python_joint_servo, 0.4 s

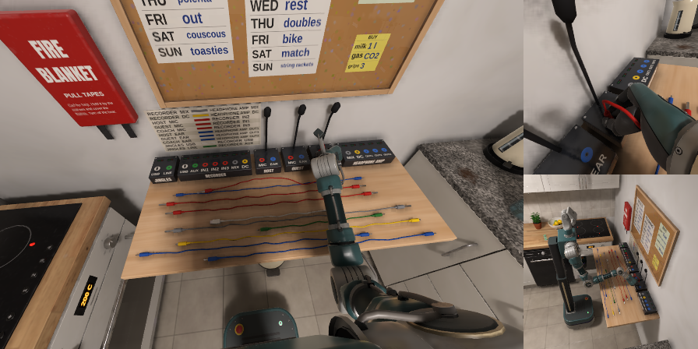R joints 16 12 2 94 -20 -61 94, 651 -317 986, 71 15 -69, 24 -97 4, 0, tips 16 36 124, 16 58 126, 7 45 62, -10 43 56, -22 42 51. Torso joints 831. Base. Head -7 52. Camera 128 -13 1545, 62 -7 -78, -12 -99 0
arm.servo_j([0.272, 0.213, 0.027, 1.644, -0.341, -1.056, 1.637])
arm.gripper.move(0.000)
arm.move_thumb(0.016, 0.036, 0.124)
arm.move_index(0.016, 0.058, 0.126)
arm.move_middle(0.007, 0.045, 0.062)
arm.move_ring(-0.010, 0.043, 0.056)
arm.move_little(-0.022, 0.042, 0.051)
torso.move(0.831)
base.move(0.000, 0.000, 0.000)
head.move(-0.121, 0.900)

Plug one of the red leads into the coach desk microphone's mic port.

arm.servo_j([0.272, 0.212, 0.026, 1.648, -0.341, -1.059, 1.636])
arm.move_thumb(0.016, 0.052, 0.119)
arm.move_index(0.019, 0.041, 0.120)
arm.move_ring(-0.010, 0.044, 0.056)
